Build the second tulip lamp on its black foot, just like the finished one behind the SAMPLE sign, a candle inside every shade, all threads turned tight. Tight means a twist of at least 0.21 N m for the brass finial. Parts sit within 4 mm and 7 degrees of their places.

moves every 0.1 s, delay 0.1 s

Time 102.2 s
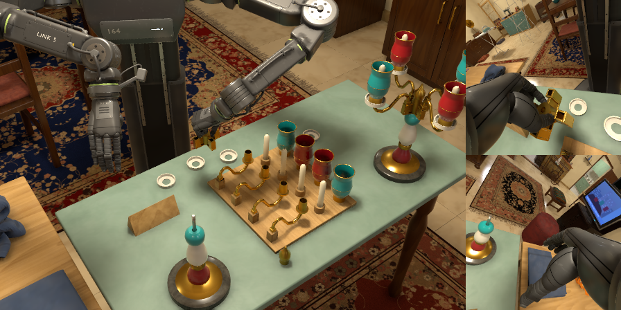C542 R436679453500600500509500400081t513490603i518589604m503590605r489590602l476588586e364620503 L477724522502598521600499491008t512475604i513446605m505462553r491464547l482465542e552654551

L483483465499473501500e495493489
L486483464500473501500i505528487
L490483463500473500500
L493482461499473500500
L496482460499473500500t505472488i505527488
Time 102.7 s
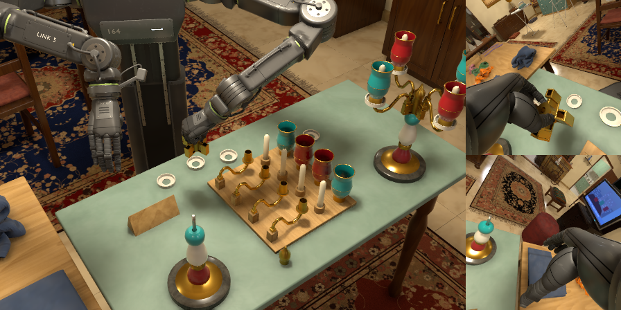C542 R436679453500600500509500400081t513490603i518589604m503590605r489590602l476588586e364620503 L472718507495598521596500527008t512475604i513446605m505462553r491464547l482465542e551651547

L499482459499473500500
L501482459499473500500
L502482459499473500500
L502482459499473500500e494490489
L502482459499474500500e493488487
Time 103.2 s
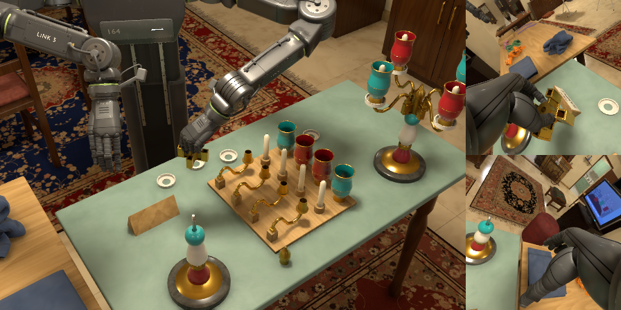C542 R436679453500600500509500400081t513490603i518589604m503590605r489590602l476588586e364620503 L472711489487598517578500563008t513475604i513445605m505462553r491464547l482465542e550648544

L503482458499474500500t503473489i504527488e491487485
L503482458499474500500
L503482458499473500500
L502482459499473500500
L502482459499473499500
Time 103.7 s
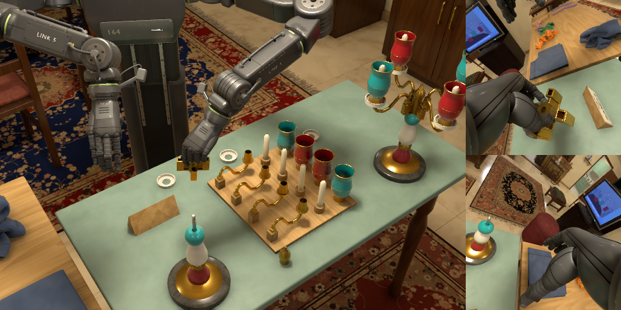C542 R436679453500600500509500400081t513490603i518589604m503590605r489590602l476588586e363620503 L474706474482598512554500584008t513475604i514445605m505462553r491464547l482465542e546644539

L502482459499473499500t504474489i503526489
L503481458499473499500t505474489
L503481458499473500500i503525489
L502481459499473500500t504475490i503524489
L502482459499473499500
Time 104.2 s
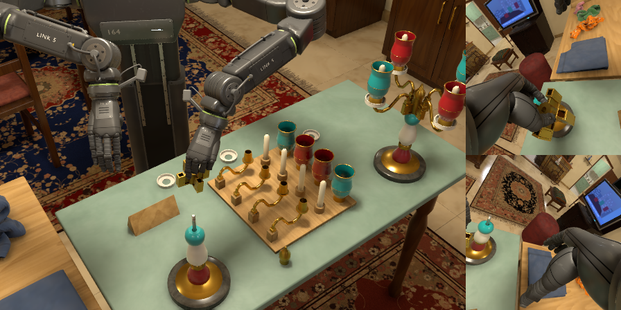C542 R436679453500600500509500400081t513490603i518589604m503590605r489590602l476588586e363620503 L475699457479598505520499598009t514475604i514445605m505462553r491464547l482465542e540642531

L502482459499473499500t503477491i503523491e475493476
L502482459499473499500e472492476
L502482459499473499500t503476490i502523490e470491476
L502484461499474499500t503475490i501525489e469494477
L502490466499478499500t504473488i500527486e470497479
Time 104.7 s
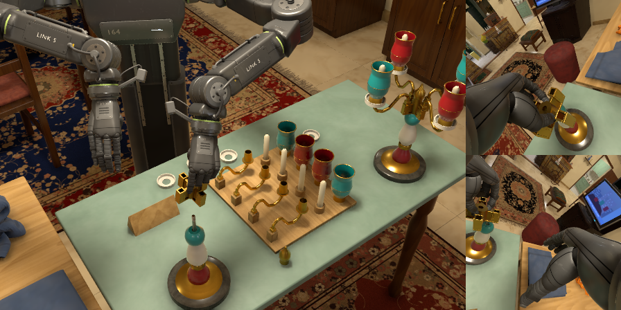C542 R436679453500600500509500400081t513490603i518589604m503590605r489590602l476588586e363620503 L476693440479598498484499599008t512474604i519446606m505462553r491464547l482465542e530639522

L501501474499483499500t506471486i499530484
L501513484499489499500t508471486i503530485
L500519493i504528486
L500517499t504472487i504527487
L500510501t500473488i505526488
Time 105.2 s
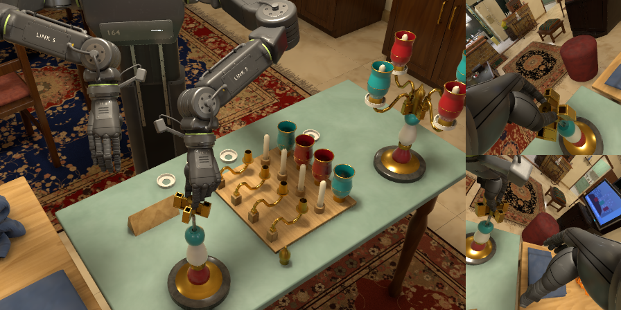C542 R436679453500600500509500400081t513490603i518589604m503590605r489590602l476588586e363621503 L476697433480598494469499595008t519474604i513446605m505462553r491464547l482465542e524641518

Lt498475489
Li504525489
Lt499475490
Li504524489
L499497502500501499500t499476491i504524490
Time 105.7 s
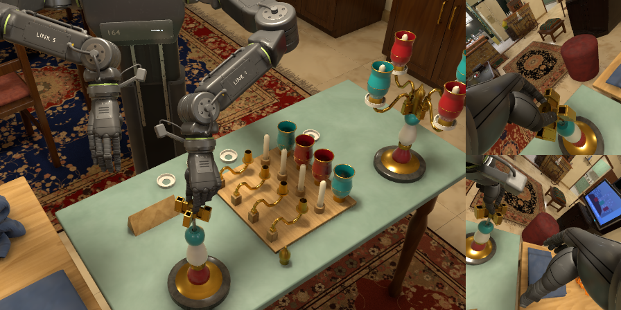C542 R436679453500600500509500400081t513490603i518589604m503590605r489590602l476588586e363621503 L476699433480598494469500595008t517475604i513446605m505462553r491464547l482465542e523642518

L499494502500503497500
L499492502500506494500t502474489i501526488
L498492501500508492500t505472488i500527487
L496495501501509491500
L496498501501508492500
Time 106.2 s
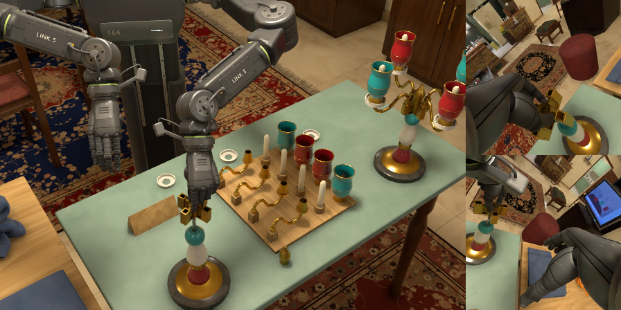C542 R436679453500600500509500400081t513490603i518589604m503590605r489590602l476588586e363621503 L476697433487599495476501597008t513475604i513446605m505462553r491464547l482465542e522640517

L496500502501506494500t504474489i504525489
L498500502t503475490i504523490
Lt502476490
hold
Lt503474489i502525488
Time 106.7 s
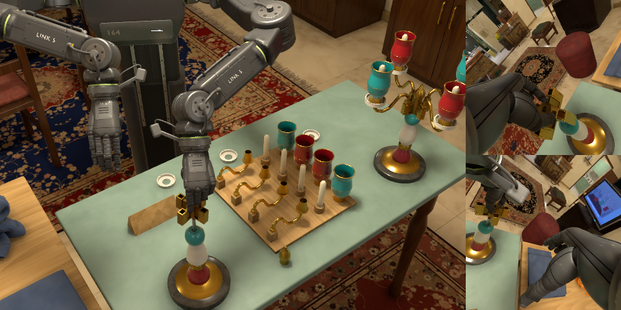C542 R436679453500600500509500400081t513490603i518589604m503590605r489590602l476588586e363621503 L476698433492600497481501598008t514475604i516446605m505462553r491464547l482465542e521640517

Lt504473488i502527487
hold
Li505525489
Lt501474489i505524489
Lt500475490i504524490
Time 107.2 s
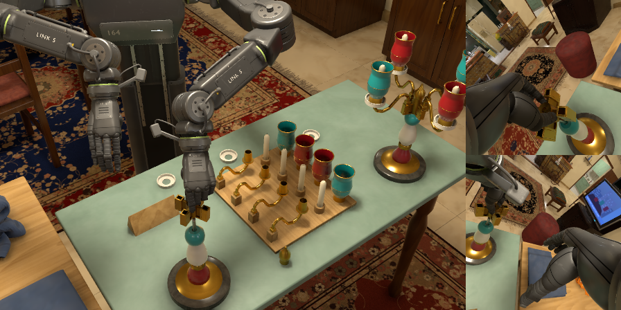C542 R436679453500600500509500400081t513490603i518589604m503590605r489590602l476588586e363621503 L476698433492600497481501598008t516475604i513446605m505462553r491464547l482465542e521640517

hold
hold
L499498502500500498500
L499500502501501495500t503474489i501527487
L499501501501501494500t505473488i501528486
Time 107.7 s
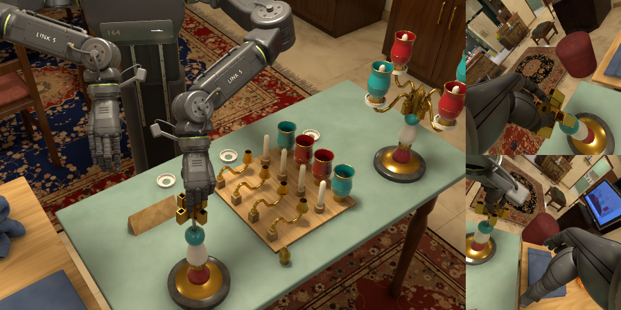C542 R436679453500600500509500400081t513490603i518589604m503590605r489590602l476588586e363621503 L476698433494600497482502598008t513474604i516445605m505462553r491464547l482465542e521640516

L499504501
L499505501t504474489i505525489
L499506502t501475490i504524490
L500504502
Lt500477491i504523491
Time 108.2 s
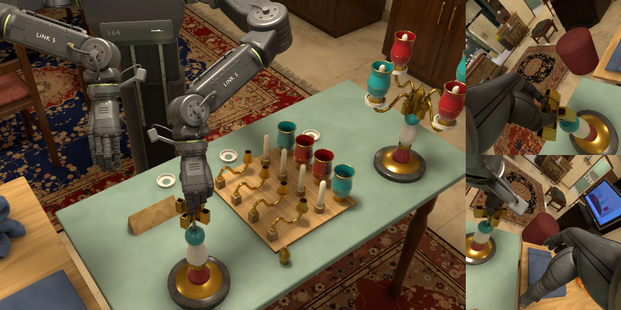C542 R436679453500600500509500400081t513490603i518589604m503590605r489590602l476588586e363621503 L476701433498600498482501598008t515475604i516445605m505462553r491464547l482465542e519641516

Lt501476490i501525489
Lt503474489i501527487
Lt503475490i503525489
Lt503477491i503524490
L499499502
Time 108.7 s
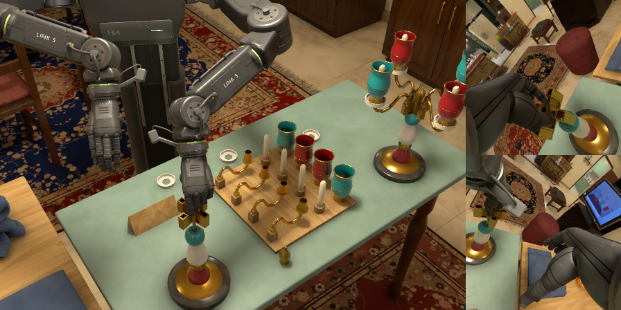C542 R436679453500600500509500400081t513490603i518589604m503590605r489590602l476588586e363621503 L476701433498600498482501598008t514474604i516445606m505462553r491464547l482465542e519641516

L499505502t503475490i501526488e496502497
L499514502t504475490e494506496
L499520501t504476490i503525489
L499523502t502480493i502520492
L499519501t500492498i502508498
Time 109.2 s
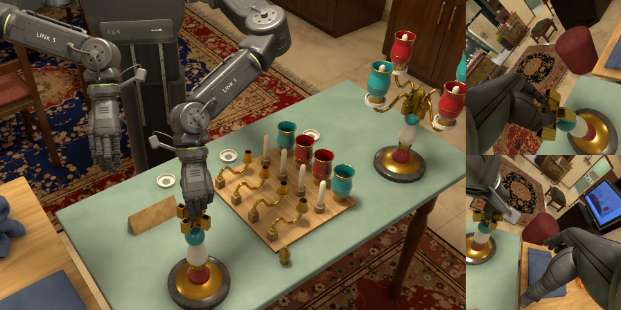C542 R436679453500600500509500400081t513490603i518589604m503590605r489590602l476588586e363620503 L476707433498600498482501598008t516475604i512445605m505462553r491464547l482465542e518643515

L499515502t498500500i501500500
L499509502t498501500i501499500
Lt499501500i501498500
Lt499502500i501498500
Lt499506499i501495500m500500501r500500501l500500501
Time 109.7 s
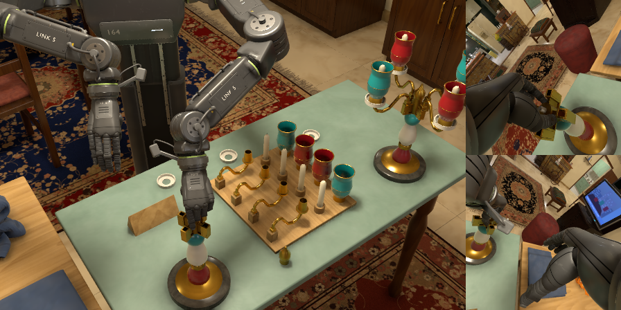C542 R436679453500600500509500400081t513490603i518589604m503590605r489590602l476588586e363620503 L475711433498600498482502598013t514477605i514442606m505462553r491464547l482465542e517646515

Lt499509500i500491500m500501505r500501504l500501503
Lt499507500i499490500m500500505r500501503l501503503
Lm500500505r500502505l500501503
Li499500500m500500505r500500503l501502503
L500495502i499503500r500499503
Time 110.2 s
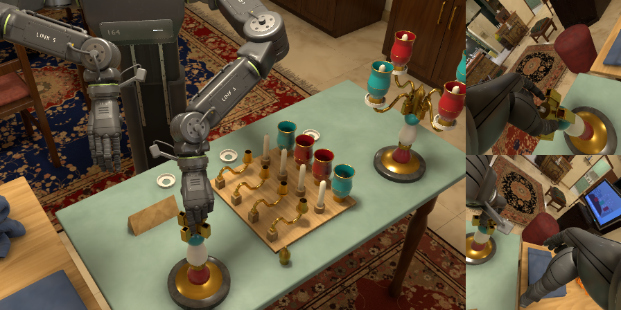C542 R436679453500600500509500400081t513490603i518589604m503590605r489590602l476588586e363620503 L475711433498600498482501598025t513486605i513432606m505463559r492466552l482467546e517646515

L500488501m500501503r500500502l501501502
L500480501i500502500
L500472501m500500501l500500501
L500469502r500500501l500500501
L500471502e500483500
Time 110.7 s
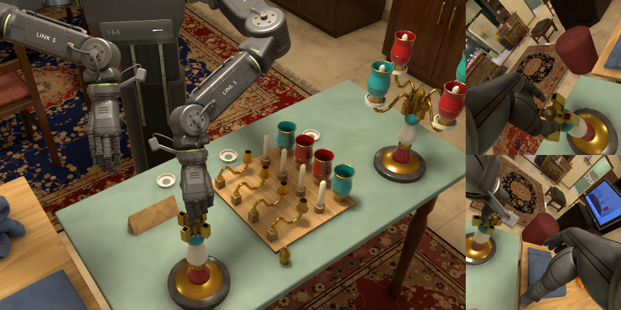C542 R436679453500600500509500400081t513490603i518589604m503590605r489590602l476588586e363620503 L475704433498600498482502598024t513486605i513436606m505463562r492466554l482468549e519643515

L499477502r500501501e498488498
L499486501l500499501
hold
hold
hold
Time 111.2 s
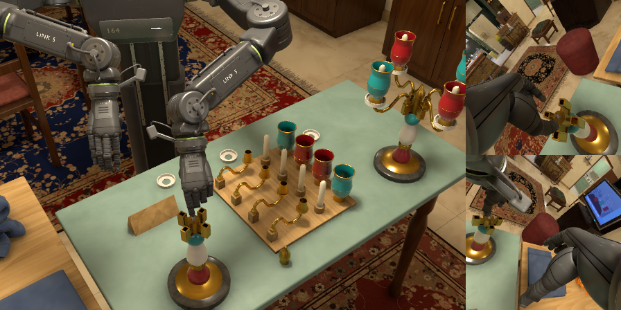C542 R436679453500600500509500400081t513490603i518589604m503590605r489590602l476588586e364620503 L475698433498600498482501598024t513486605i513436606m505463562r492467555l482467550e519639515

hold
Li500499500
Lt500505501i501494501m499500508
Lt500513501i503486501m499490527
Lt500520499i506479499m499466539
Lt500519498i504485499m500454533
Li504489498m501458516
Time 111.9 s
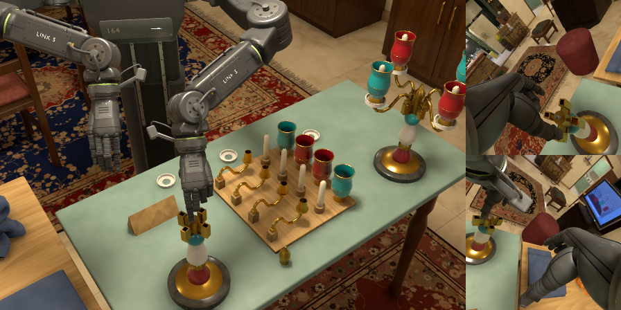C542 R436679453500600500509500400081t513490603i518589604m503590605r489590602l476588586e364620503 L475698433498600498482501598066t513504605i518415606m504435602r492467555l482467550e519639515

Lm501476503
Lm501489499
Lt500501500
hold
L505498503t500496501i500508501m500505500
L516497507500499499500t500490501i500513501m500511500
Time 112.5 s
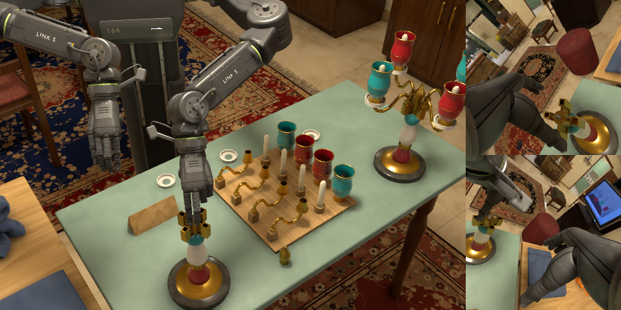C542 R436679453500600500509500400081t513490603i518589604m503590605r489590602l476588586e364620503 L475698433498600498482501598081t513511603i520411604m505410605r492467555l482467550e519639516

L532495511500498499500t500487501i500514500m500513500
L548494516500497499500i500511500m500512500
L559497519501496500500m500512500e537496525
L564505521501496500500t500497499i500506500m500505500
L563518521501496500500t500497498i500505500m500505500
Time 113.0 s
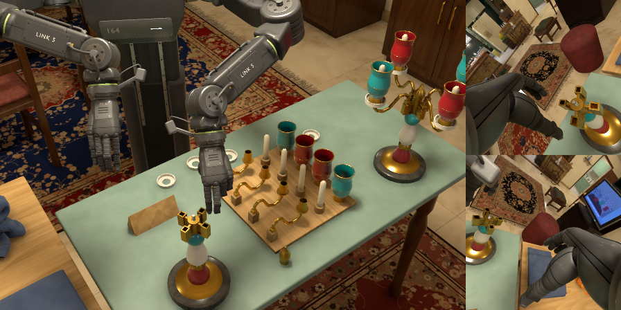C542 R436679453500600500509500400081t513490603i518589604m503590605r489590602l476588586e363620503 L491697437498600498479502598054t513496606i519429605m505429605r492467555l482467550e532638524

L558531519501496499500t500492499m500503500
L551543517501496499500t500494500i500504500m500505500
L544553514501496499500t500499500i500501500m500501500e512521512
L539558513501496499500t500499500
L536561512500496499500t500498500m500499500
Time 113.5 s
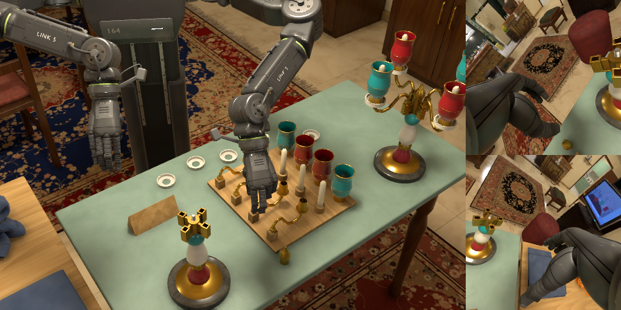C542 R436679453500600500509500400081t513490603i518589604m503590605r489590602l476588586e363620503 L512712444499600499474501597044t513490605i519435605m505433605r492467555l482467550e540645531

L534561512500496499500
L534561513500496499500m500501500
L532559512500496499500
L527556510500496499500e491528498
L520549508
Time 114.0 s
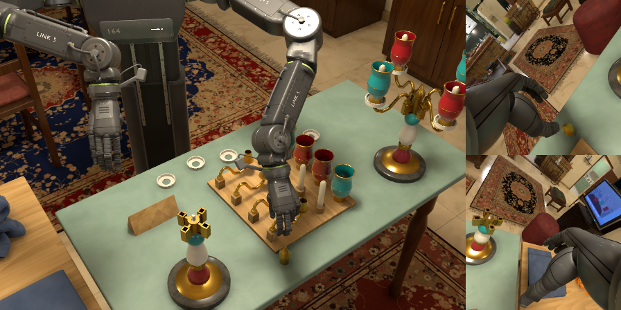C542 R436679453500600500509500400081t513490603i518589604m503590605r489590602l476588586e363620503 L526736448500600500469500595042t513488605i519434605m505433605r492467555l482467550e540656533

L511541505
L505531503
L501518502
hold
hold
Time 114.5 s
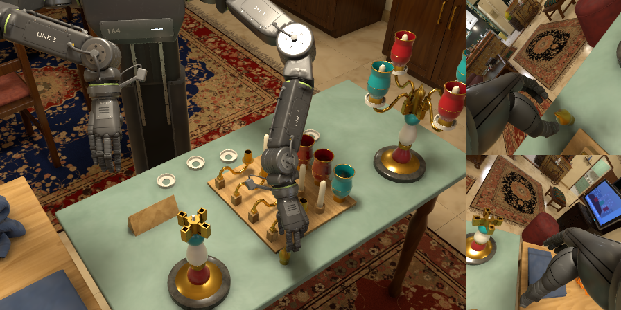C542 R436679453500600500509500400081t513490603i518589604m503590605r489590602l476588586e364620503 L531750449500600500467500594042t513488605i519434605m505434605r492467555l482467550e537663532

hold
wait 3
L498499500
hold
hold
hold
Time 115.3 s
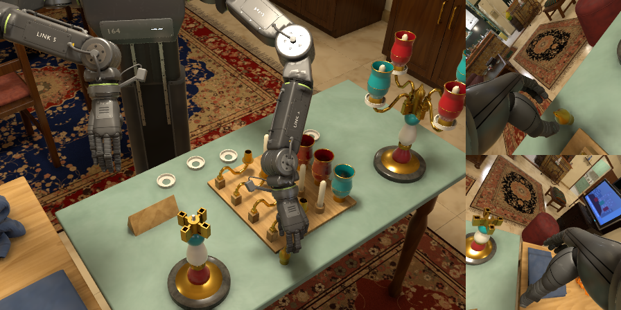C542 R436679453500600500509500400081t513490603i518589604m503590605r489590602l476588586e364620503 L530750449500600500467500594042t513488605i519434605m505434605r492467555l482467550e536663532

hold
L499506501
L499514501
L499523502
L499527502t500497500i500503500m500503500
L498526502t500492500i500508500m500508500
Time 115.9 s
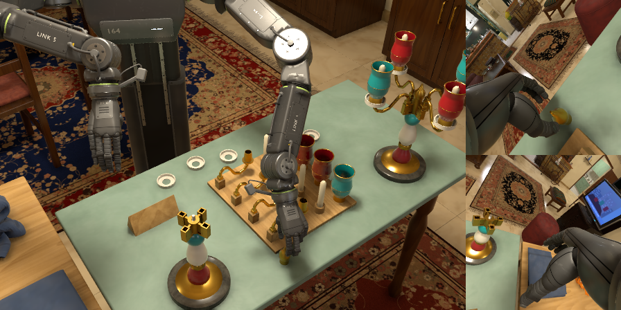C542 R436679453500600500509500400081t513490603i518589604m503590605r489590602l476588586e364620503 L530755449500600500467500594042t513488605i519434605m505434605r492467555l482467550e534667531

L499523501t500488500i500512500m500512500
L498515501t500491500i500508500m500508500
Lt500495499i500502499m500502499
L499504502500500500500t501488497i500504499m500503498r500500498l500500498
Lt501481494i499507498m500507497
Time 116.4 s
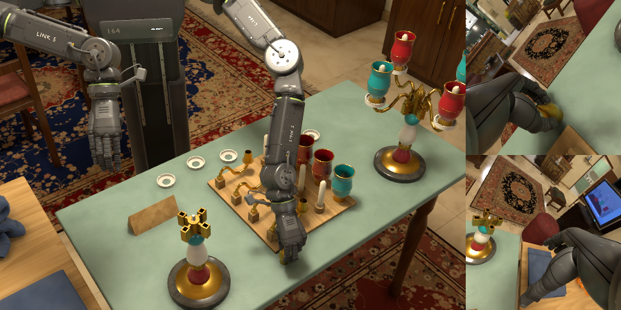C542 R436679453500600500509500400081t513490603i518589604m503590605r489590602l476588586e364620503 L530762449500600500467500594025t513481605i520443605m505442605r492467555l482467550e530672530

Lt501482495r500500497l501500498
Li499508498m500508498l501499498
Lr500500498
L500499501r500500498l500500498
L499489502r500500498l500500498
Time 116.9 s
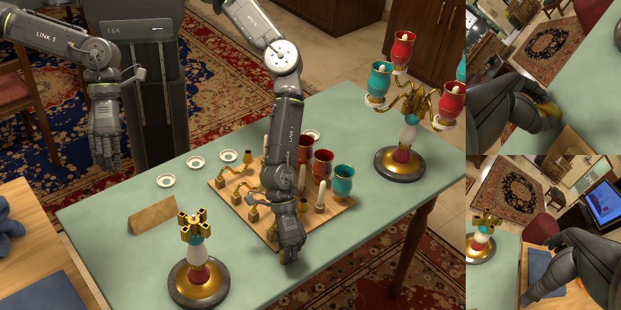C542 R436679453500600500509500400081t513490603i518589604m503590605r489590602l476588586e364620503 L530762449500600500467500594023t513479604i520444605m505443605r492467552l482466546e530672530

L499478502e512483501
L499465501r500500498l500500498e517475502
L499456502500501500500
L496447502500502500500
L491441500500503500500t502483495r500499499l500499499
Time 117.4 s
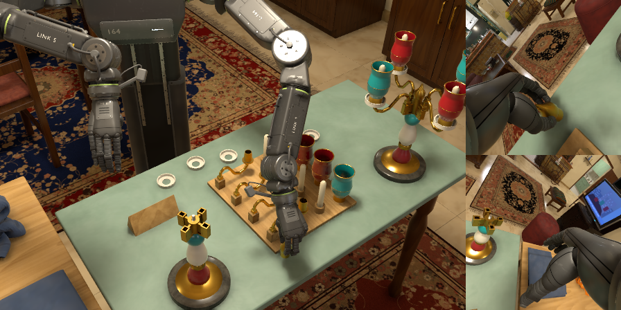C542 R436679453500600500509500400081t513490603i518589604m503590605r489590602l476588586e363620503 L530748449500600500468500595023t513479604i520444605m505442605r492467549l482466544e536663532

L479439495500504500500
L466442491500505500500e503471494
L455445488501505500500e495473488
L449447487501506500500r499499499l500499499e489475483
L448448486501505500500e486476483
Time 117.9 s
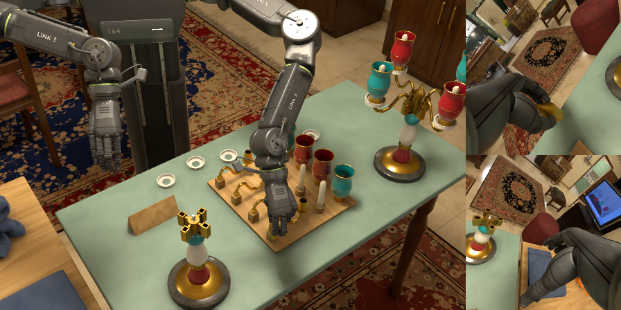C542 R436679453500600500509500400081t513490603i518589604m503590605r489590602l476588586e363620503 L518729445501600500473500596023t513479604i520443605m505442605r492466548l482465543e539651531

L447449486500505501500e483478481
L448450486500505500500
L448450486500505500500t502483495i498509498m499509497r500499499
L448450486500505500500
L448450486500505500500
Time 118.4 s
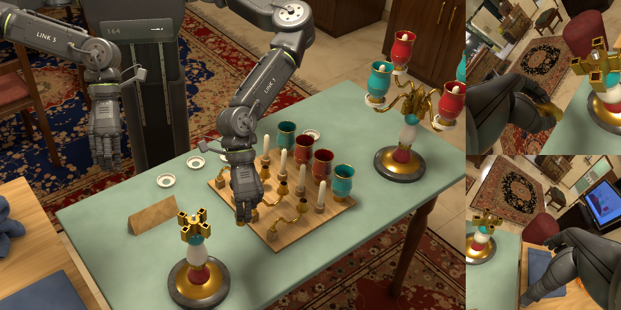C542 R436679453500600500509500400081t513490603i518589604m503590605r489590602l476588586e364620503 L498709439500600500480500598023t513479604i520443605m505443605r491464547l482464542e532643524

L447450486500505500500e471478481
L449452487500505500500
L455464488500505500500
L463479491500504500500
L476499495
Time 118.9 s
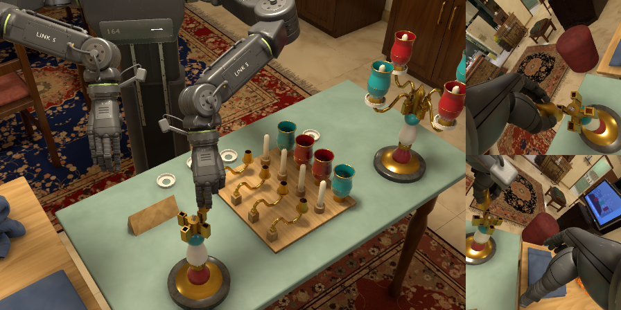C542 R436679453500600500509500400081t513490603i518589604m503590605r489590602l476588586e364620503 L479694433500600500486500599023t513479604i519443605m504443605r491464547l482464542e521636517

L487512498
L496514500
hold
hold
L499500502
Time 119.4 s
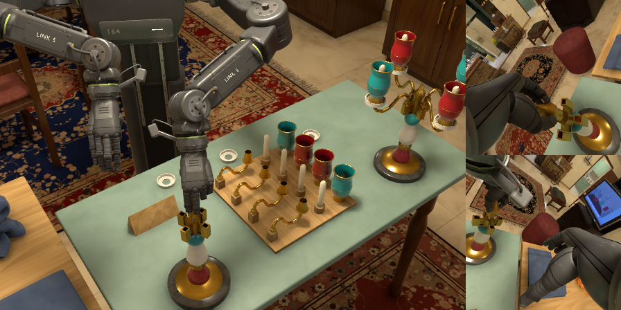C542 R436679453500600500509500400081t513490603i518589604m503590605r489590602l476588586e363620503 L476697432500600500487500599023t514479604i519444605m504443605r491464547l482464542e519638515

hold
hold
Lt500483495m501508497
hold
L501499502
hold
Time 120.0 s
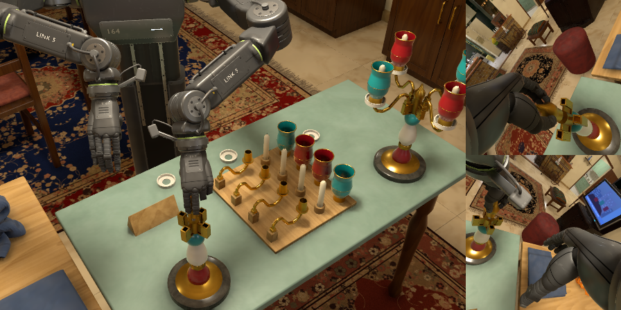C542 R436679453500600500509500400081t513490603i518589604m503590605r489590602l476588586e363620503 L476697432500600500487500599023t513479604i520444605m505443605r491464547l482464542e519638515

hold
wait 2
L499500501
L499502501
L498504501500500499500
L499506501
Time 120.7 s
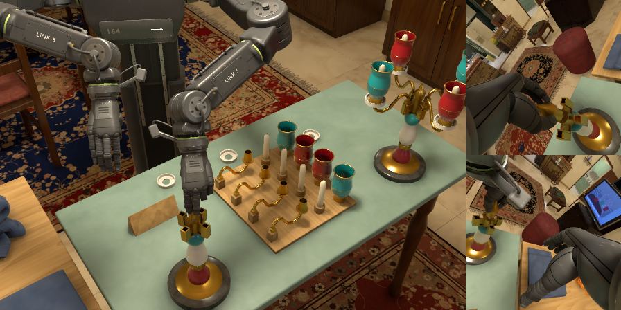C542 R436679453500600500509500400081t513490603i518589604m503590605r489590602l476588586e363620503 L476698433500600500487500599023t513479604i520444605m505443605r491464547l482464542e519639515

L499506501
L500506501
L500504502
L500502502
hold
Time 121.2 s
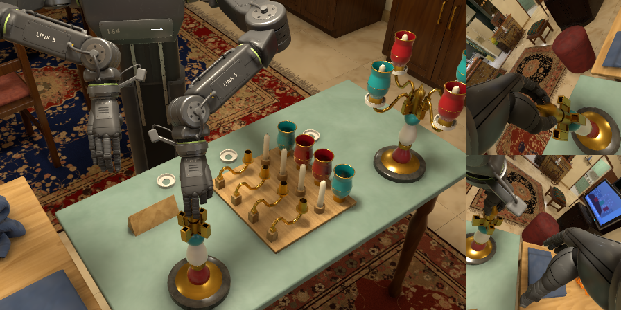C542 R436679453500600500509500400081t513490603i518589604m503590605r489590602l476588586e363620503 L476700433501600500487500599023t513479604i520444605m505443605r491464547l482464542e518640515

hold
L500502501t500484495i499508497
L501504502500504501500
L501504502500521501500e509503504
L501504502500541501500t500482495e515505507
L501503502500556501500t500481494i499509497m500509497e513515506
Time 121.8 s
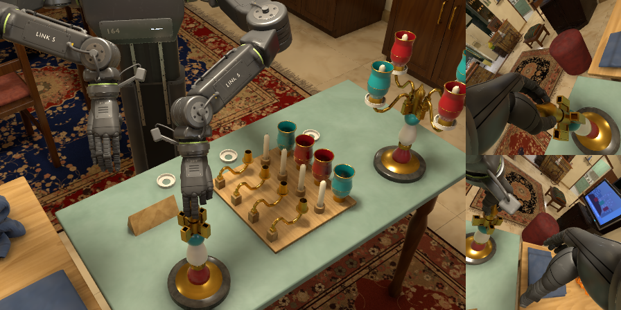C542 R436679453500600500509500400081t513490603i518589604m503590605r489590602l476588586e364620503 L476701433501600501504499600023t513479604i520444605m505443605r491464547l482464542e520640516

L501503501500564501500
L502503501499567501500m500510497
L501503501499562501500t501486496i499507498m500508498
L501503501498530502500t500495499i499502500m500502500
L500503501499493501500t499500500i500499500m500499500e503497502
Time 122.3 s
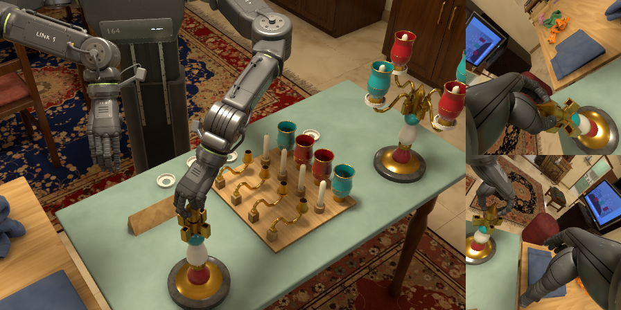C542 R436679453500600500509500400081t513490603i518589604m503590605r489590602l476588586e364620503 L476701433501600500574499567023t514479604i520444605m505443605r491464547l482464542e519649516

L501503502499463501500t499501500m500498500
L500502502500449500500t499501500i500498500m500498500
L499500503499444501500m500498500
L498498503499442501500i499499501m500502501r500502509l501503508
L498498502498441501500t500496500i499501500m500501500e480484489
